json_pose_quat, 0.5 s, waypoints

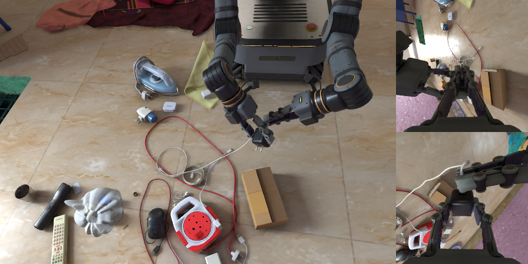R 651 -49 244, 25 55 -80, 35 71 60, 45. L 598 -26 262, -7 -74 -67, -8 67 -74, 6. Camera 1070 -85 915, -52 -19 -83, -17 98 -12
{"right": {"position": [0.651, -0.049, 0.244], "rotation": [0.065, 0.214, 0.923, 0.312], "gripper": 0.045}, "left": {"position": [0.598, -0.026, 0.262], "rotation": [0.046, 0.021, -0.913, 0.406], "gripper": 0.006}}

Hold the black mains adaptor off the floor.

{"right": {"position": [0.651, -0.050, 0.244], "gripper": 0.036}, "left": {"position": [0.609, -0.028, 0.259], "gripper": 0.000}}
